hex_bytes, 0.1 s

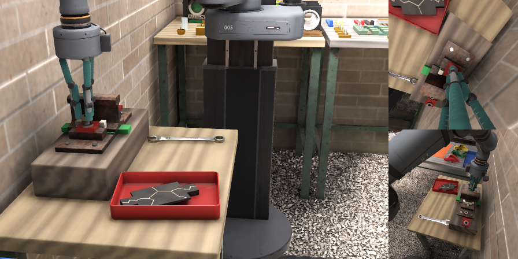R -255 370 1033, 0 100 1, -42 1 -91, 18. Base. Camera 521, 0 37 93, 100 1 0

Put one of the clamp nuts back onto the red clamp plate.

7FA804810800800800E7D800800800
